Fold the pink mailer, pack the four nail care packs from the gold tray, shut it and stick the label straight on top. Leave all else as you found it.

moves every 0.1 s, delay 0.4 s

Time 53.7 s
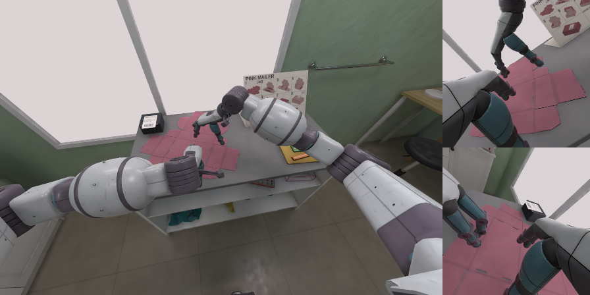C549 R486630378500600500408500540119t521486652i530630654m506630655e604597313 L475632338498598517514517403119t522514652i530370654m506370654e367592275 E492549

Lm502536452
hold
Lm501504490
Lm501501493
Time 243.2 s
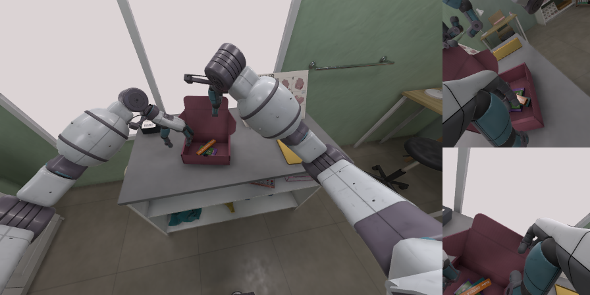C549 R494589384493599507503493600024t524527633i525589635m508554593e587601317 L450627368498600499402498480058t521482653i530404654m506402654e370599273 E492549

R500500504500500500500 L501522500
R501499499 L501515500
R501500499 L500513500
L500513500
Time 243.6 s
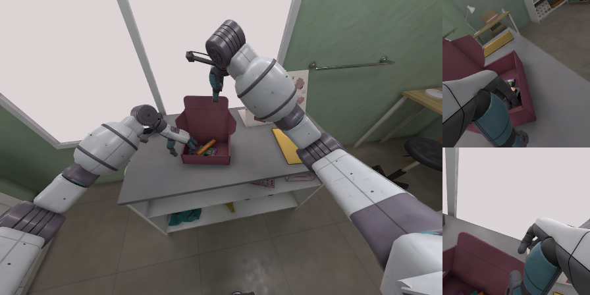C549 R495585397493600501504499600024t524527633i525589635m508554593e581594323 L451647367497600499402496483057t522481653i530403654m506403654e374607270 E492549

L500513500
L499516499
L498517499i500498501m500498501
L498517499
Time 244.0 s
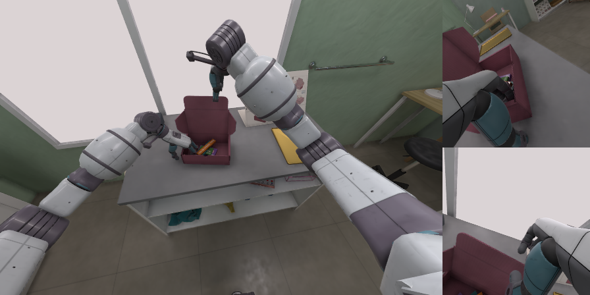C549 R495585397493600502504499600024t524527633i525589635m508554593e581594324 L451652368497600500402497483057t522481653i530404654m506404654e375608269 E492549

L498517500499500503500i500497502m500497502
hold
Li499496502m500496502
Lm500495502
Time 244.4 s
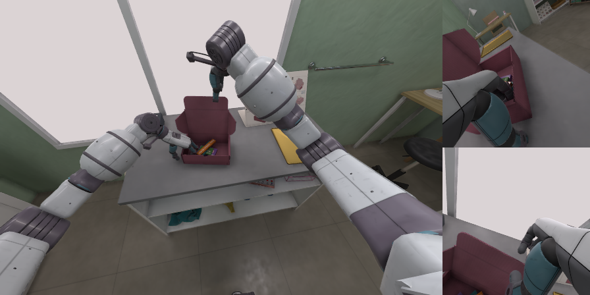C549 R495585397493600502504498600024t524527633i525589635m508554593e581595324 L452653369500600500402500482055t522481653i530405653m506405653e375610269 E492549

Li499495502
R499501504
R499502505 Li499494502m500494502
R499502505 Li499494501m500495501
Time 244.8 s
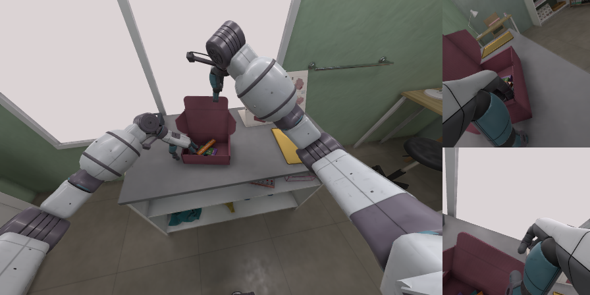C549 R495585397493600502504498600024t524527633i525589635m508554593e581595324 L452652369501600500402501483055t522481653i530405654m506405654e375610269 E492549

Lm500495501
Li500493501m500495501
Li500493501
R500503504 Li500493500
R500507507 L499519499
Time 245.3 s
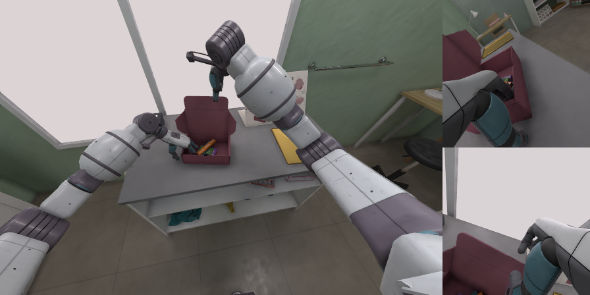C549 R495585398493600502504498600024t524527633i525589635m508554593e581595325 L452652369501600500402501483055t522481653i530405655m506404655e375610269 E492549

R501512511500500500500 L499520499i499492500m500495501
R501517515e504502498 L499521499
R501519518 L499521499m500496501
R501515518499500500500 L499521499
R500510517497500500500
R500508515
